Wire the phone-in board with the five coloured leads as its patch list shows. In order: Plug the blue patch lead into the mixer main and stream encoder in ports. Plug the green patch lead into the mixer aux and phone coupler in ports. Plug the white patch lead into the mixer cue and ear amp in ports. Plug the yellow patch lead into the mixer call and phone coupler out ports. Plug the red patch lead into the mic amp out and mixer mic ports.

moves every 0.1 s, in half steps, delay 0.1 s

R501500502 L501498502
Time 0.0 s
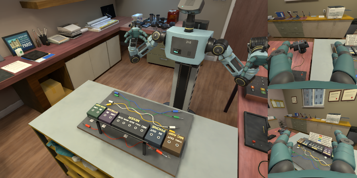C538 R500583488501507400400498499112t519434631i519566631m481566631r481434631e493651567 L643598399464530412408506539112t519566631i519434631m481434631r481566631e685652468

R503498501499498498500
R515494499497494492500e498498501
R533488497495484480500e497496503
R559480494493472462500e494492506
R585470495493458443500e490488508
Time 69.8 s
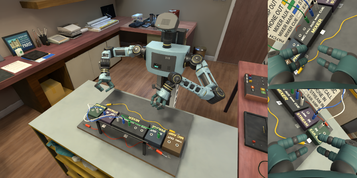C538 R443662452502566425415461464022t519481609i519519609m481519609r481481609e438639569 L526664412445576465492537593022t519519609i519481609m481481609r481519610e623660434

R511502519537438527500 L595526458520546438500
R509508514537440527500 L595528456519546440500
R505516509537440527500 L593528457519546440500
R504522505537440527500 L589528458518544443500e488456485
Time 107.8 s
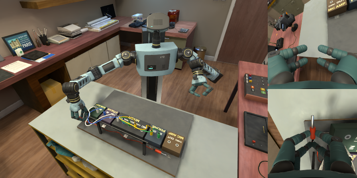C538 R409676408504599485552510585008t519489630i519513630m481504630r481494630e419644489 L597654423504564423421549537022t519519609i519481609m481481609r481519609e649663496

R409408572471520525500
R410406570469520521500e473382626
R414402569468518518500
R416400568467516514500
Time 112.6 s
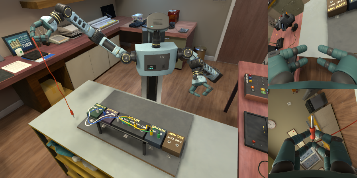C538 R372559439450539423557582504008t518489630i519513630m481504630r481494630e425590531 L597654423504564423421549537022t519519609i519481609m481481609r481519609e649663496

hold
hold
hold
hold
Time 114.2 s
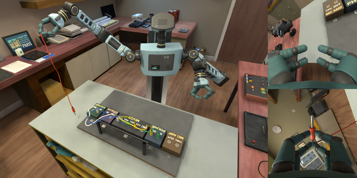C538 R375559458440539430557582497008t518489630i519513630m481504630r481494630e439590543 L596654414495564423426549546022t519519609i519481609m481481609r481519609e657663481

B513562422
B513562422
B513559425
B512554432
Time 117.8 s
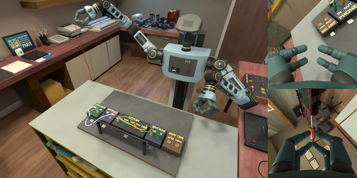C538 R402559518417539461551582474008t518489630i519513630m481504630r481494630e495590569 L585654387464564432452549572022t519519609i519481609m481481609r481519609e668663423

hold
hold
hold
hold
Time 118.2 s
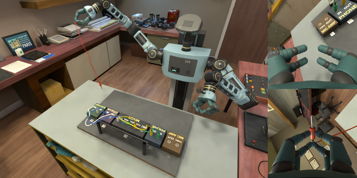C538 R402559518417539461551582474008t518489630i519513630m481504630r481494630e495590569 L585654387464564432452549572022t519519609i519481609m481481609r481519609e668663423

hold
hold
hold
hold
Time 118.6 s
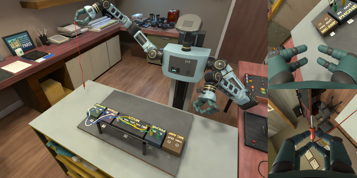C538 R402559518417539461551582474008t518489630i519513630m481504630r481494630e495590569 L585654387464564432452549572022t519519609i519481609m481481609r481519609e668663423

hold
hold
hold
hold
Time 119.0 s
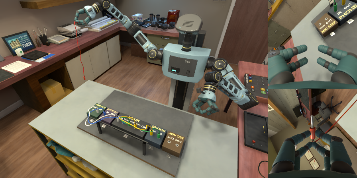C538 R402559518417539461551582474008t518489630i519513630m481504630r481494630e495590569 L585654387464564432452549572022t519519609i519481609m481481609r481519609e668663423

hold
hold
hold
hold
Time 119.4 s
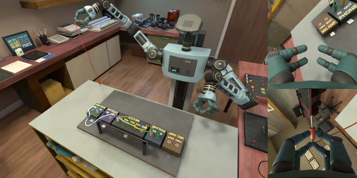C538 R402559518417539461551582474008t518489630i519513630m481504630r481494630e495590569 L585654387464564432452549572022t519519609i519481609m481481609r481519609e668663423

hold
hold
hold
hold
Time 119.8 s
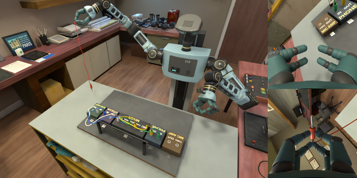C538 R402559518417539461551582474008t518489630i519513630m481504630r481494630e495590569 L585654387464564432452549572022t519519609i519481609m481481609r481519609e668663423

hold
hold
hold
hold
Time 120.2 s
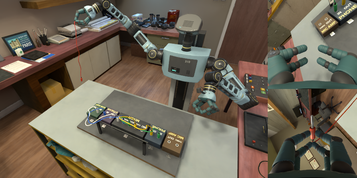C538 R402559518417539461551582474008t518489630i519513630m481504630r481494630e495590569 L585654387464564432452549572022t519519609i519481609m481481609r481519609e668663423

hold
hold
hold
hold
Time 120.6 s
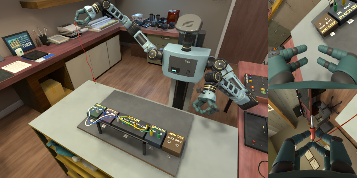C538 R402559518417539461551582474008t518489630i519513630m481504630r481494630e495590569 L585654387464564432452549572022t519519609i519481609m481481609r481519609e668663423

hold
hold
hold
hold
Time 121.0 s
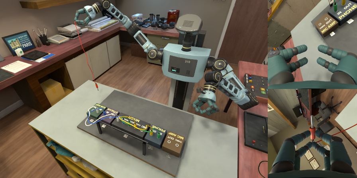C538 R402559518417539461551582474008t518489630i519513630m481504630r481494630e495590569 L585654387464564432452549572022t519519609i519481609m481481609r481519609e668663423

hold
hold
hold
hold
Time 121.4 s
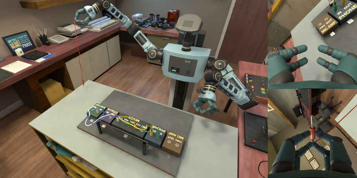C538 R402559518417539461551582474008t518489630i519513630m481504630r481494630e495590569 L585654387464564432452549572022t519519609i519481609m481481609r481519609e668663423

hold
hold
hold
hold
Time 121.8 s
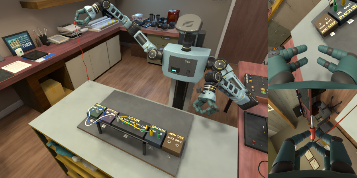C538 R402559518417539461551582474008t518489630i519513630m481504630r481494630e495590569 L585654387464564432452549572022t519519609i519481609m481481609r481519609e668663423

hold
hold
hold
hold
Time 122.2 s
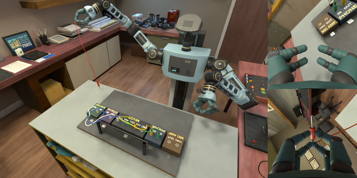C538 R402559518417539461551582474008t518489630i519513630m481504630r481494630e495590569 L585654387464564432452549572022t519519609i519481609m481481609r481519609e668663423

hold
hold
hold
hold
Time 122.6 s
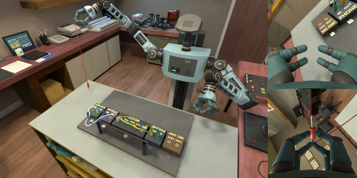C538 R402559518417539461551582474008t518489630i519513630m481504630r481494630e495590569 L585654387464564432452549572022t519519609i519481609m481481609r481519609e668663423

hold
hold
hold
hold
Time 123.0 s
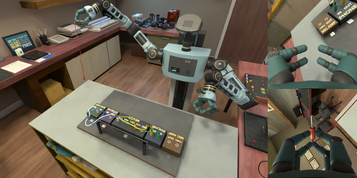C538 R402559518417539461551582474008t518489630i519513630m481504630r481494630e495590569 L585654387464564432452549572022t519519609i519481609m481481609r481519609e668663423

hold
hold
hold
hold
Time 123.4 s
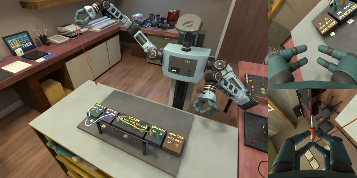C538 R402559518417539461551582474008t518489630i519513630m481504630r481494630e495590569 L585654387464564432452549572022t519519609i519481609m481481609r481519609e668663423

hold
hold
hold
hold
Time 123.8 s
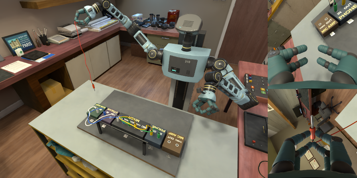C538 R402559518417539461551582474008t518489630i519513630m481504630r481494630e495590569 L585654387464564432452549572022t519519609i519481609m481481609r481519609e668663423

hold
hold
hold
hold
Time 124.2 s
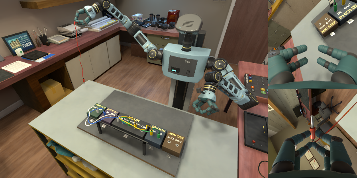C538 R402559518417539461551582474008t518489630i519513630m481504630r481494630e495590569 L585654387464564432452549572022t519519609i519481609m481481609r481519609e668663423

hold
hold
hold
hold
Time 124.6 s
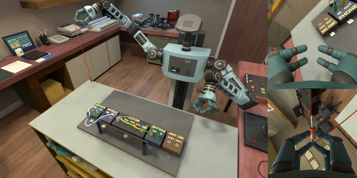C538 R402559518417539461551582474008t518489630i519513630m481504630r481494630e495590569 L585654387464564432452549572022t519519609i519481609m481481609r481519609e668663423

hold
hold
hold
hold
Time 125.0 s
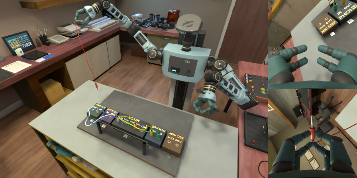C538 R402559518417539461551582474008t518489630i519513630m481504630r481494630e495590569 L585654387464564432452549572022t519519609i519481609m481481609r481519609e668663423

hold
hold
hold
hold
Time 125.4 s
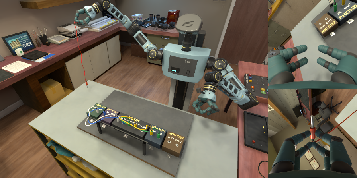C538 R402559518417539461551582474008t518489630i519513630m481504630r481494630e495590569 L585654387464564432452549572022t519519609i519481609m481481609r481519609e668663423

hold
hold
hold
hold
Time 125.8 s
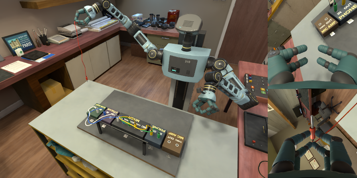C538 R402559518417539461551582474008t518489630i519513630m481504630r481494630e495590569 L585654387464564432452549572022t519519609i519481609m481481609r481519609e668663423

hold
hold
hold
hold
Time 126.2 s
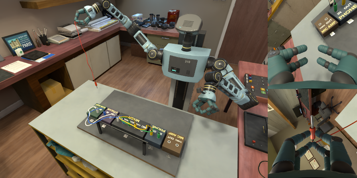C538 R402559518417539461551582474008t518489630i519513630m481504630r481494630e495590569 L585654387464564432452549572022t519519609i519481609m481481609r481519609e668663423

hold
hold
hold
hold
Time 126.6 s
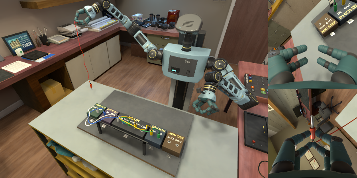C538 R402559518417539461551582474008t518489630i519513630m481504630r481494630e495590569 L585654387464564432452549572022t519519609i519481609m481481609r481519609e668663423

R504498499497498503500
R505498496494496506500
R507500491488494515500
R511502483483490523500
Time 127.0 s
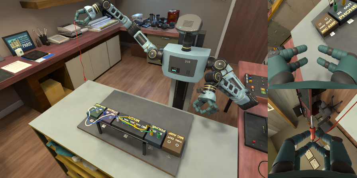C538 R402559518417538460550582473008t518489630i519513630m481504630r481494630e495591570 L585654387464564432452549572022t519519609i519481609m481481609r481519609e668663423

R513504476473486533500
R517504469467482539500
R518504462463478545500e479602543
R521502457462476548500e485594535
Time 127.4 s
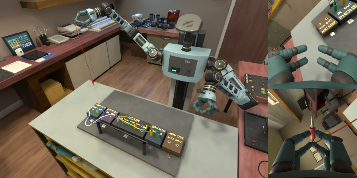C538 R403559515415519451539585466008t518489630i519513630m481504630r481494630e493601577 L585654387464564432452549572022t519519609i519481609m481481609r481519609e668663423

R522502454460476550500
R522502454460476550500
R521504457460476548500
R524506455459474546500
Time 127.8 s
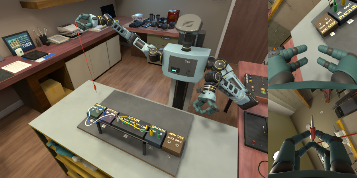C538 R405559508421485440521585451008t518489630i519513630m481504630r481494630e491616582 L585654387464564432452549572022t519519609i519481609m481481609r481519609e668663423

R546504444461468535500
R572498428468464522500
R598490419477462502500
R615484417486464486500e481522483
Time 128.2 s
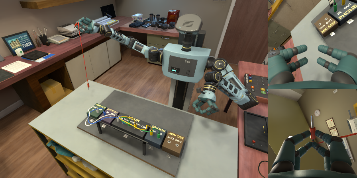C538 R411560499437457436513576436008t518489630i519513630m481504630r481494630e488627581 L585654387464564432452549572022t519519609i519481609m481481609r481519609e668663423

R624484420494464472500e486504486
R628488423499466466500e483498481
R626498426502468463500
R627508427504470463500
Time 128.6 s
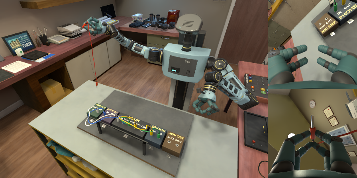C538 R429558486445459427534569436008t518489630i519513630m481504630r481494630e485629579 L585654387464564432452549572022t519519609i519481609m481481609r481519609e668663423

R624518431506472462500
R620526436508476461500
R607528443507480466500
R590526453506484470500
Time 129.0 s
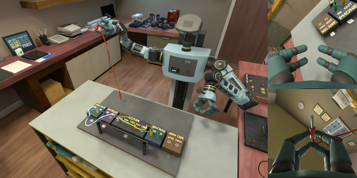C538 R449560474450472418557560445008t518489630i519513630m481504630r481494630e482628575 L585654387464564432452549572022t519519609i519481609m481481609r481519609e668663423

R566520466505488477500
R545512478503492484500
R526506489
hold
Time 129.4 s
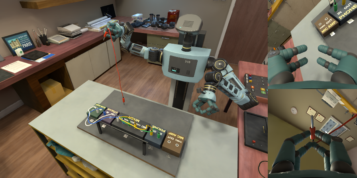C538 R461564468453482414569553451008t518489630i519513630m481504630r481494630e478627570 L585654387464564432452549572022t519519609i519481609m481481609r481519609e668663423

R506500500500498500500
hold
hold
hold
